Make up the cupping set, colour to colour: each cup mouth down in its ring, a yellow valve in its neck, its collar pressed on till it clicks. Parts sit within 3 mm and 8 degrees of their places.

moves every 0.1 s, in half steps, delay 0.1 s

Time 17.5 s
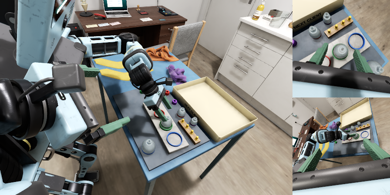C544 R486551307550551570558540429110e482573215 L534625362559578477464500407067e481590447

L537488545502520504500
L550510556502526506500
L558524558502530504503
L560534558504528504500
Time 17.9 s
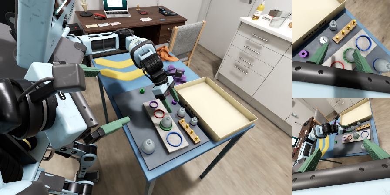C544 R486551307550551570558540429110e482573215 L543624372552580469449500414067e477587454

L554538554504526504500
L537536537502518502500
L521530522502510500500
L507518509
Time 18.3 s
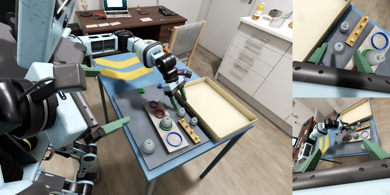C544 R486551307550551570558540429110e482573215 L553632382544582463436500423070e474590456

hold
hold
L507512492
L513528489e511506487
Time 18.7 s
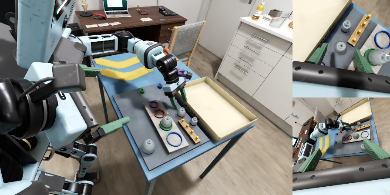C544 R486551307550551570558540429110e482573215 L554633382544582463435500424070e474591456

L515546487
L513554487
L509548493
L504534496
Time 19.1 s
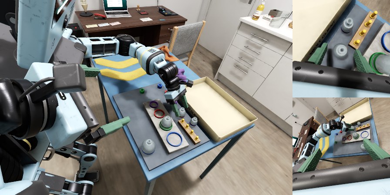C544 R486551307550551570558540429110e482573215 L557643379544582463435500424070e477595453

L500518500
hold
hold
L500500500500500500467
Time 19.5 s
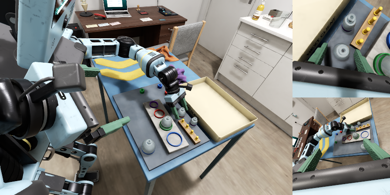C544 R486551307550551570558540429110e482573215 L557647379544582463435500424070e477597452

hold
hold
hold
hold
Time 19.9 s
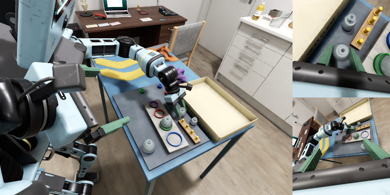C544 R486551307550551570558540429110e482573215 L557647379544582463435500424041e477597452

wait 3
L498484500
L496466500
L488448499500494500500
L476442496500486500500
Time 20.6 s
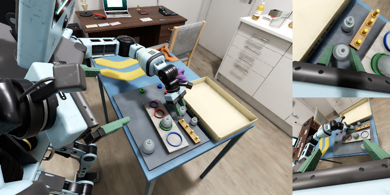C544 R486551307550551570558540429110e482573215 L556643379544582463435500424041e477595452

L460448493500476500500
L450460492500468500500e491474515
L444472494500466500500
L440482494500466500500
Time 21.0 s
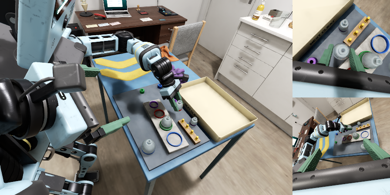C544 R486551307550551570558540429110e482573215 L548632378550582471449500414041e475590455

L436492491500464500500
L438498492500466500500
L452508493498476502500
L470516496498486502500
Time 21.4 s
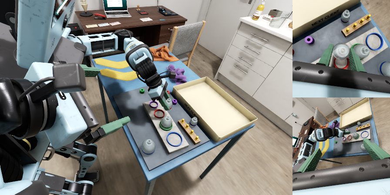C544 R486551307550551570558540429110e482573215 L535630377556581484472501404041e475589456

L486512497
hold
hold
L500500500
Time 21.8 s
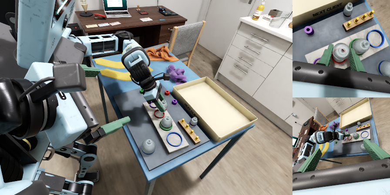C544 R486551307550551570558540429110e482573215 L531632376556582487478500402041e475591455

L498502500
L490512499
L482522497e498504500
L486530497
L494532500
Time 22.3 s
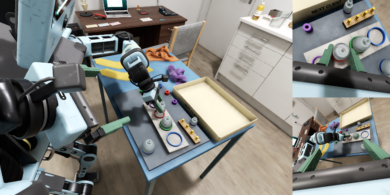C544 R486551307550551570558540429110e482573215 L529634376556582487478500402041e475592456

L498532502
L500524500
L500514500
hold
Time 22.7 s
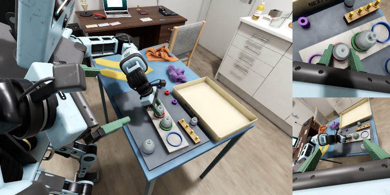C544 R486551307550551570558540429110e482573215 L528641376556582487478500402041e474595456

hold
hold
L500502500500500500518
hold
hold
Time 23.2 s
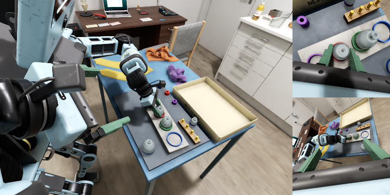C544 R486551307550551570558540429110e482573215 L528641376556582487478500402045e474596456

hold
hold
hold
L496480502
L492460501
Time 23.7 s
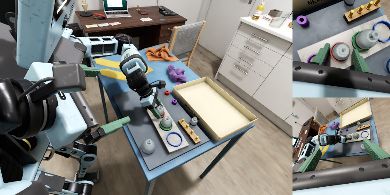C544 R486551307550551570558540429110e482573215 L528641376556582487478500402059e474596456

L490444499
L486438493
L482444477502506500500e515464491
L477458458502512502500
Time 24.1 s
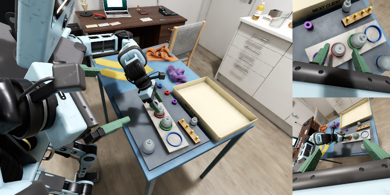C544 R486551307550551570558540429110e482573215 L525629375556582487478500403059e474591456

L474476436502516502500
L472490418500522502508
L469504404500528504500
L467514395502530504515e543502429
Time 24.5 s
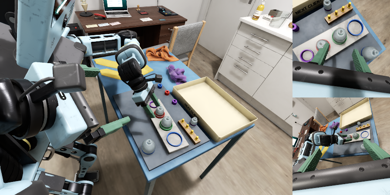C544 R486551307550551570558540429110e482573215 L519624360552583480464500407067e481587448

L467520393502528502500e542504423
L471522400502526502510e535510424
L477522422500518502500e524512440
L486514449500510502500
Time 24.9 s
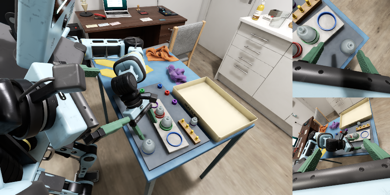C544 R486552307550551570558540429110e482573215 L512629338545584471446500416086e489588432

L494506477
L496502494500502500500
hold
hold
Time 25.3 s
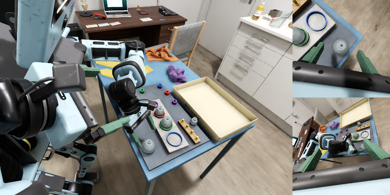C544 R486551307550551570558540429110e482573215 L511630333544584470443500418086e491589426

L508516495
L515534489
L517556487
L515568489
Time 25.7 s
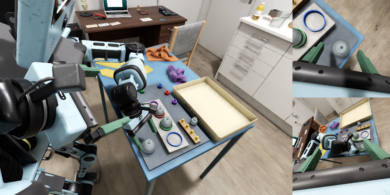C544 R486551307550551570558540429110e482573215 L513635331544584470443500418086e491591425

L509562493
L502542498
L500520500
hold
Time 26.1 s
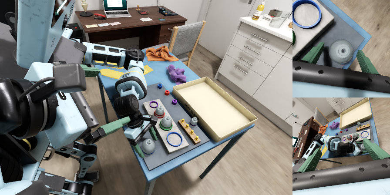C544 R486551307550551570558540429110e482573215 L514647330544584470443500418086e490599423

L500500500
L500500500500500500467
hold
hold
hold
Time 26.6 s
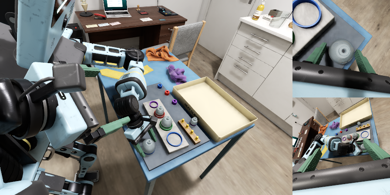C544 R486551307550551570558540429110e482573215 L515647330544584470443500418068e490600423

hold
hold
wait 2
L500484500
L502466502e506472502
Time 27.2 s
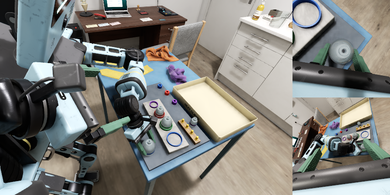C544 R486551307550551570558540429110e482573215 L514647330544584470443500418057e490600423

L512448507500498500500
L523438512500494500500
L543442519500488500500
L558458526500484500500
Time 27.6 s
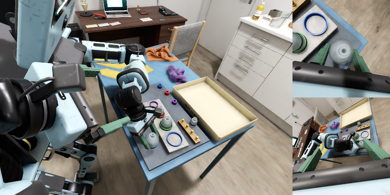C544 R486551307550551570558540429110e482573215 L518635332545584471446500416057e491593424

L570476531500484500500
L570488533500484500500
L552504526500488500500
L531512514
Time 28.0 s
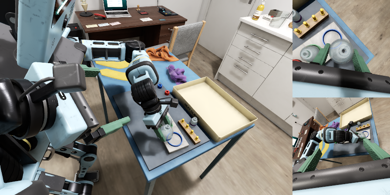C544 R486551307550551570558540429110e482573215 L533630339548585477456500410057e491589426

L514512505500498498500
hold
hold
hold
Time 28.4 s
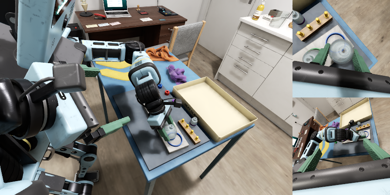C544 R486551307550551570558540429110e482573215 L535632340549584477458500409057e491591426

L510502503
L524504504e500496500
L534510504e502494494
L536514505e503500492
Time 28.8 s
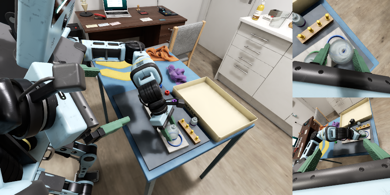C544 R486551307550551570558540429110e482573215 L539633340549584477458500409057e491590426

L526520504e500510496
L512520501
L502522500
L498522500
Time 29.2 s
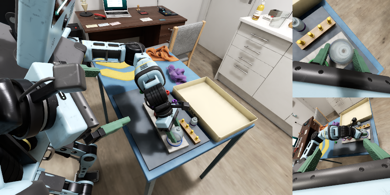C544 R486551307550551570558540429110e482573215 L543637341549584477458500409057e491592425

L500522500
L500518500
L500510500
hold
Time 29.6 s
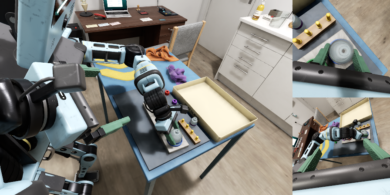C544 R486551307550551570558540429110e482573215 L543641341549584477458500409057e491594425

L500502500
hold
L500502500500500502518
hold
hold
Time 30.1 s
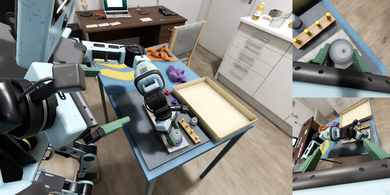C544 R486551307550551570558540429110e482573215 L543642341548585477458500409065e491594425

hold
hold
hold
L500482500
L500462500
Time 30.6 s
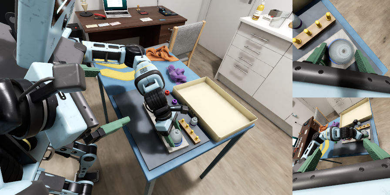C544 R486551307550551570558540429110e482573215 L543642341548585477458500409075e491595425

L502438502500498498500
L506426506500496498500
L515430517500490500500
L526446530500482500500
